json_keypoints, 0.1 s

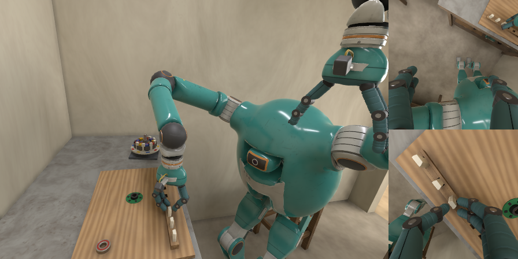R 480 -73 857, -1 0 -100, 58 -81 0, 13, tips 0 -15 144, 12 15 146, -12 14 146. L 301 219 1180, 0 0 -100, 0 -100 0, 126, tips 0 75 145, 12 -74 147, -12 -74 147. Base. Camera 736 333 1286, -59 -73 -34, -80 60 8
{"right": {"points": [481.2, -73.1, 977.3, 470.7, -59.8, 857.3, 490.0, -86.6, 857.2], "thumb": [0.0, -15.3, 144.2], "index": [11.5, 15.3, 145.7], "middle": [-11.5, 14.4, 145.9]}, "left": {"points": [300.9, 218.8, 1300.4, 300.9, 145.7, 1180.5, 300.9, 291.8, 1180.3], "thumb": [0.0, 75.1, 145.4], "index": [11.5, -74.1, 146.5], "middle": [-11.5, -74.1, 146.5]}, "base": [0.0, 0.0, 0.000]}

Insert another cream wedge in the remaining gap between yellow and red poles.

{"right": {"points": [481.0, -73.0, 977.3, 469.5, -58.2, 857.4, 490.9, -87.9, 857.3], "thumb": [0.0, -17.3, 145.3], "index": [11.5, 16.2, 146.7], "middle": [-11.5, 16.2, 146.7]}, "left": {"points": [300.8, 218.8, 1300.4, 300.8, 145.6, 1180.5, 300.8, 291.7, 1180.4]}, "base": [0.0, -0.1, 0.000]}
